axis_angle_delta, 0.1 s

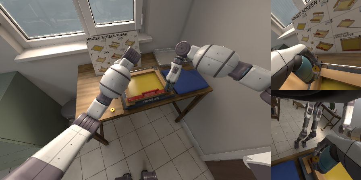R 588 -308 80, 0 0 -100, -74 67 0, 19, tips 21 39 153, 34 78 155, 9 79 154. L 766 15 77, 0 0 -100, -69 -72 0, 18, tips 21 -39 152, 34 -77 154, 9 -77 154. Base. Head -8 54. Camera 185 -10 641, 59 -8 -80, -13 -99 0

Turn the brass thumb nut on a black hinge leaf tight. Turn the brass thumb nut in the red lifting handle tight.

right position: -0.1 0.0 0.1; rotation: -0.86 0.50 0.11 0.2; gripper: 0.5; thumb: 0.0 0.6 -0.2; index: -0.1 -0.4 -0.1; middle: 0.0 -0.1 -0.1
left position: 0.0 0.0 0.1; rotation: 0.98 0.03 -0.21 0.1; gripper: 0.3; thumb: 0.1 -1.2 -0.3; index: -0.1 0.7 -0.2; middle: 0.0 0.5 -0.2
base: 0.0 0.0 0.0
head: 0.1 0.0
